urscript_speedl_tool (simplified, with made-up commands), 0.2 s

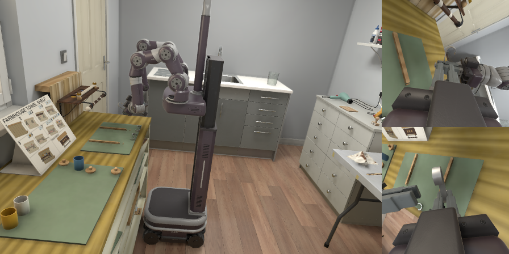R -385 630 1753, -45 73 -51, -49 28 82, 11. L -369 581 1704, -51 33 79, 42 -71 57, 13. Base. Camera 739, 4 37 93, 99 -10 0

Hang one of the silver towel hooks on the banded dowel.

right: speedl(in_tool([0.128, 0.035, 0.143, -0.73, 0.21, 0.06]), a=5)
right: rq_move(255)
left: speedl(in_tool([0.005, -0.078, -0.147, 0.00, 0.00, 0.00]), a=5)
left: rq_move(219)
set_base([0.000, 0.000, 0.00])
